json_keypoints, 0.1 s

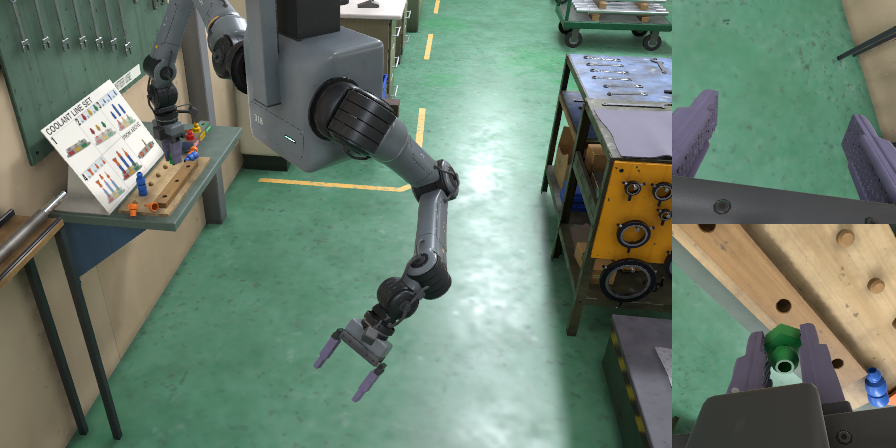R 112 -600 910, 0 0 -100, 25 -97 0, 25. L 196 379 818, 66 -7 -74, 26 -91 32, 94. Base. Camera 749 1141 1791, -49 -69 -53, -81 59 -1
{"right": {"points": [112.4, -600.2, 1029.9, 106.7, -578.5, 909.8, 118.1, -622.3, 909.9]}, "left": {"points": [116.0, 386.6, 906.9, 210.7, 326.7, 835.6, 180.9, 430.6, 799.6]}, "base": [0.0, 0.0, 0.000]}

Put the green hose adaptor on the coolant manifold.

{"right": {"points": [112.5, -600.6, 1054.9, 107.1, -580.2, 934.9, 117.6, -620.5, 934.9]}, "left": {"points": [116.0, 386.8, 907.0, 210.7, 326.8, 835.7, 180.9, 430.8, 799.7]}, "base": [0.2, -0.2, 0.000]}
